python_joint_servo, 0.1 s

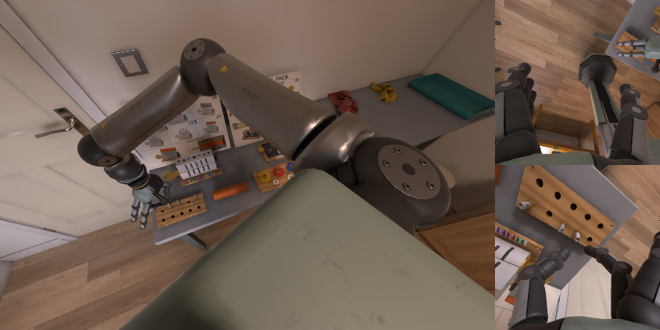R joints 98 1 -115 87 -66 9 68, 500 35 103, 0 -1 -100, -31 95 -1, 20, tips 0 -20 145, 23 103 129, 0 18 146, -23 102 129. L joints 160 42 -142 111 -80 44 -131, 454 323 430, 0 0 -100, 0 -100 0, 126, tips 0 76 145, 23 -74 147, 0 -74 147, -23 -74 147. Torso joints 776. Base. Head -41 56. Camera 109 -44 691, 42 -37 -83, -66 -75 0
right.servo_j([1.708, 0.020, -2.009, 1.520, -1.152, 0.150, 1.190])
right.gripper.move(0.020)
right.move_thumb(0.000, -0.020, 0.145)
right.move_index(0.023, 0.103, 0.129)
right.move_middle(0.000, 0.018, 0.146)
right.move_ring(-0.023, 0.102, 0.129)
left.servo_j([2.795, 0.740, -2.478, 1.930, -1.392, 0.764, -2.284])
left.gripper.move(0.126)
left.move_thumb(0.000, 0.076, 0.145)
left.move_index(0.023, -0.074, 0.147)
left.move_middle(0.000, -0.074, 0.147)
left.move_ring(-0.023, -0.074, 0.147)
torso.move(0.776)
base.move(0.000, 0.000, 0.000)
head.move(-0.722, 0.972)

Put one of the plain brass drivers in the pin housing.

right.servo_j([1.678, 0.015, -2.031, 1.506, -1.123, 0.125, 1.183])
left.servo_j([2.798, 0.740, -2.478, 1.930, -1.394, 0.767, -2.286])
torso.move(0.774)
